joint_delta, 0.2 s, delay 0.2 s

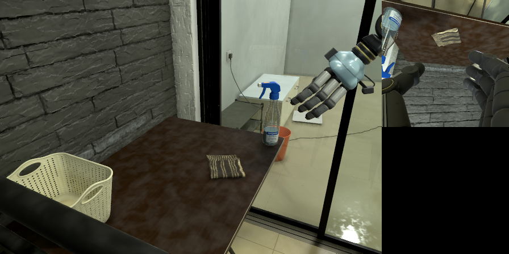R joints 71 45 49 117 -18 1 -121, 728 -276 998, 66 13 -74, -17 98 2, 79, tips 0 -52 176, 30 50 178, 0 50 178, -30 50 178. Torso joints 545. Camera 632 565 1299, 46 -78 -43, -87 -49 -5

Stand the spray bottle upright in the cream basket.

R631641598435408529426501t500500500i500500500m500500500r500501500
